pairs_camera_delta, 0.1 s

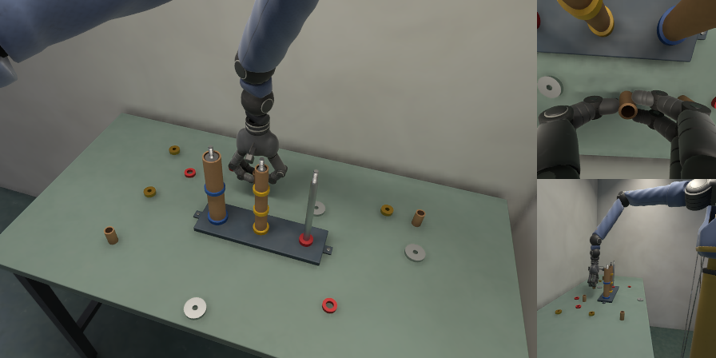R -30 -1 1106, -2 70 71, -95 -23 20, 16, tips 0 -21 158, 15 17 160, -15 18 160. Base. Camera 859, 2 -71 -71

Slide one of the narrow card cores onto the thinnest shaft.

position x=+10 y=-32 z=-48 rotation rx=-0.2 ry=-0.2 rz=+0.1 grip=-15 thumb thumb_x=+0 thumb_y=+5 thumb_z=-2 index index_x=+0 index_y=-5 index_z=-2 middle middle_x=+0 middle_y=-6 middle_z=-3 | base forward=+0 left=+0 turn_left=+0.0
